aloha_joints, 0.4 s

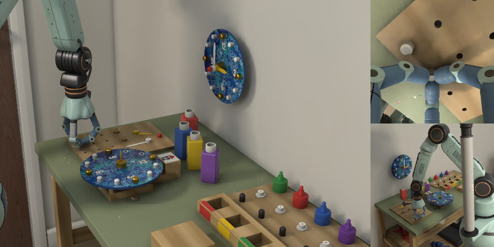R joints -28 32 124 -13 17 107, 329 190 18, 1 0 -100, 40 -92 0, 7, tips 0 -12 133, 10 6 133, -9 5 133. Torso joints 278. Base. Camera -145 -1325 779, 43 81 -41, 88 -47 1
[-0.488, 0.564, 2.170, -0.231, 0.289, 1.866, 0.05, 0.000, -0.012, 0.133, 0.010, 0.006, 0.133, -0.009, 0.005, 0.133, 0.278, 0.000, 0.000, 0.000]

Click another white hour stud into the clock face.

[-0.484, 0.499, 2.181, -0.195, 0.342, 1.823, 0.00, 0.000, -0.009, 0.130, 0.006, 0.002, 0.128, -0.005, 0.003, 0.129, 0.278, 0.000, 0.000, 0.000]
